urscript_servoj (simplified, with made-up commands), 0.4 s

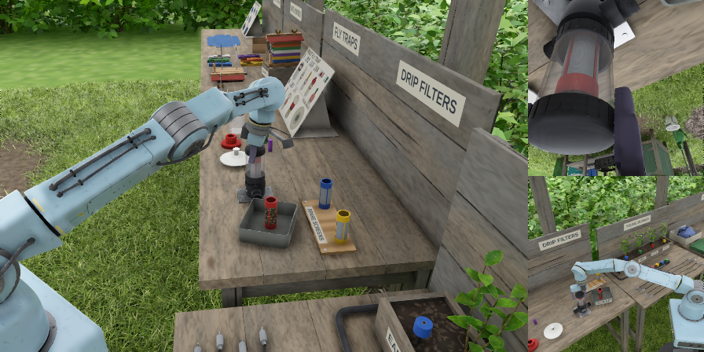R joints 11 71 35 32 -55 104 -141, 760 -5 142, -8 18 -98, -91 -41 0, 66. Torso joints 576. Camera -60 -641 669, 71 51 -49, 59 -81 1
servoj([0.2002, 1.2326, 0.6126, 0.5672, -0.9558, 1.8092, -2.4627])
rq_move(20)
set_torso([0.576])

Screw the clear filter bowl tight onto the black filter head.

servoj([0.1762, 1.1181, 0.4086, 0.7870, -0.6094, 1.4901, -1.8549])
rq_move(88)
